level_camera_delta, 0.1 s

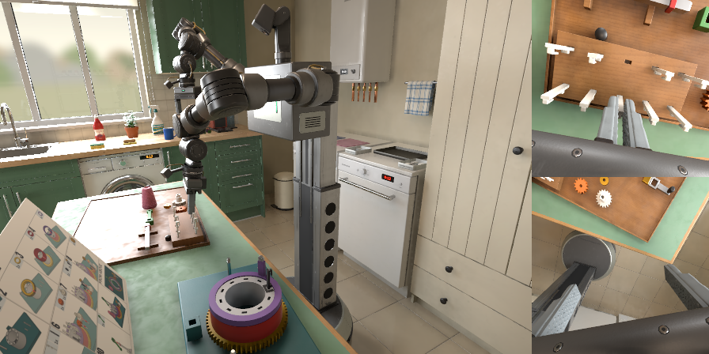R -323 136 1295, 0 100 0, -87 0 50, 110. L -266 405 935, -13 99 -5, -35 0 94, 8. Base. Camera 482, -1 31 95, 100 4 0

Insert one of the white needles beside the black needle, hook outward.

R500500500 L500493500500500500492 B500500500
